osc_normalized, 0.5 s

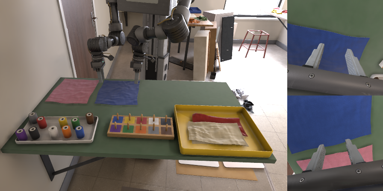R 453 -110 92, 9 14 -99, 90 40 14, 47. L 367 85 92, 16 -3 -99, 90 40 14, 50. Base. Camera 1276 563 664, -75 -35 -55, -43 90 1

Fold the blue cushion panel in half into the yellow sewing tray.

[0.000, -0.010, -0.090, -0.028, 0.044, 0.001, 0.14, -0.002, -0.018, -0.088, -0.006, 0.042, 0.007, 0.09, 0.000, 0.000, 0.000]
